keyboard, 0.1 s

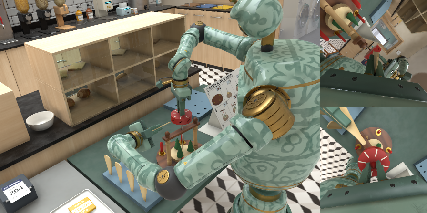R 47 586 1025, -1 100 0, -29 0 96, 17. L -53 615 949, 65 14 75, -34 -82 46, 2. Base. Camera 853, -3 48 88, 100 7 0

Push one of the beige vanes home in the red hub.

R> x17 L> d2 r2 s2 e1 x2
